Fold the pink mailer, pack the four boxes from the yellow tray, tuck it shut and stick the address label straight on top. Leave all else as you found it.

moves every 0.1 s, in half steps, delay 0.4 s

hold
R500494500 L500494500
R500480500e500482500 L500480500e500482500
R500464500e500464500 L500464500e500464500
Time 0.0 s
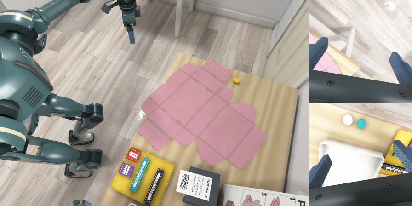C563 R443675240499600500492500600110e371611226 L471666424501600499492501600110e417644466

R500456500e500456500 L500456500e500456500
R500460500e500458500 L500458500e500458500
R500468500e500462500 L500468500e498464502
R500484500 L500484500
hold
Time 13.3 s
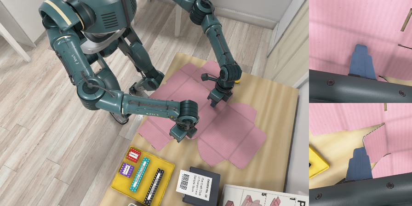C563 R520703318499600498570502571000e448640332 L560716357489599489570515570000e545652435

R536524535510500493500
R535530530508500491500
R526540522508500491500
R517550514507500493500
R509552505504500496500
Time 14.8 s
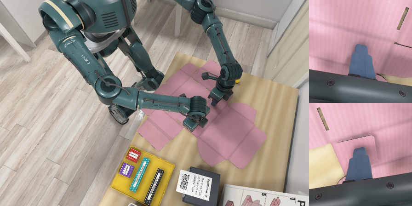C563 R537715335511599512569484570000e458649340 L561714359491599491570513570000e547651436

L563504561507500493500
L546522544506500494500
L527540526
L513540510503500500500
L506528503
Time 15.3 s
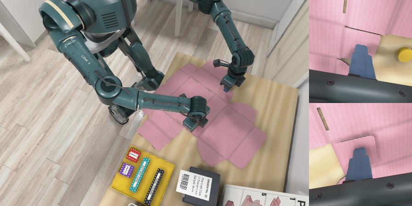C563 R537715335511599512569484570000e458649340 L578710375499600498570502571000e555647447

L500516497
hold
hold
L496506493
L490504487
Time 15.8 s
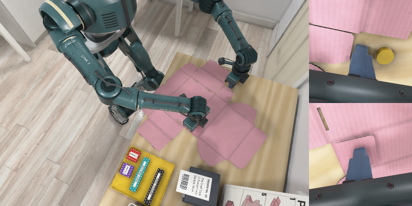C563 R537715335511599512569484570000e458649340 L585717382501600501570498571000e556650450

hold
L494500492
L497488494
L496474493
L491464489
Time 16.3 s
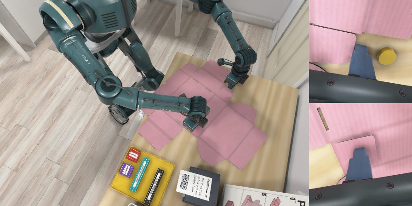C563 R537715335511599511569484570000e458649340 L584717381501600501570498571000e555650449

L486460483
L480458478
L473458471e497474483
L467466465
L462474461
